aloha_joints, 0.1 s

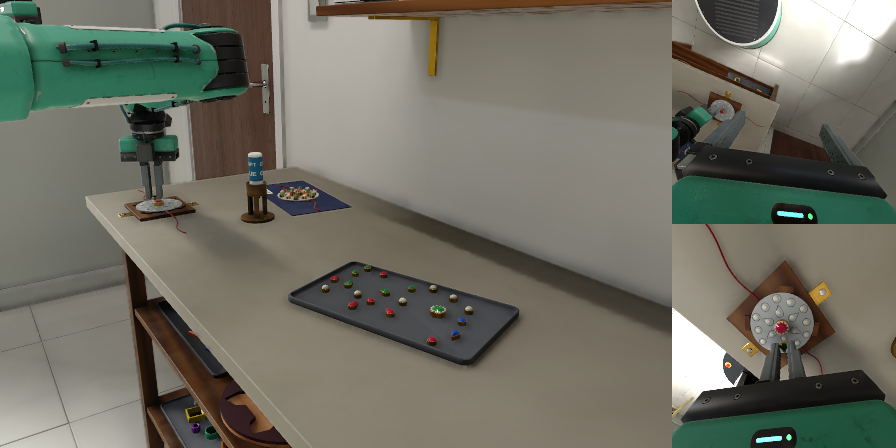R joints 89 -2 -101 78 -88 79 34, 555 139 846, 0 0 -100, 72 -69 0, 11. L joints 150 72 -128 120 114 -100 44, 426 392 1111, 0 0 -100, 0 100 0, 110. Torso joints 577. Base. Camera -57 -948 1174, 70 64 -32, 67 -74 0
[2.626, 1.264, -2.231, 2.092, 1.991, -1.746, 0.765, 1.00, 1.558, -0.034, -1.768, 1.362, -1.541, 1.376, 0.586, 0.10, 0.577, 0.000, 0.000, 0.000]

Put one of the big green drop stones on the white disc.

[2.626, 1.265, -2.231, 2.092, 1.991, -1.746, 0.765, 1.00, 1.550, -0.038, -1.775, 1.357, -1.550, 1.366, 0.590, 0.08, 0.577, 0.000, 0.000, 0.000]
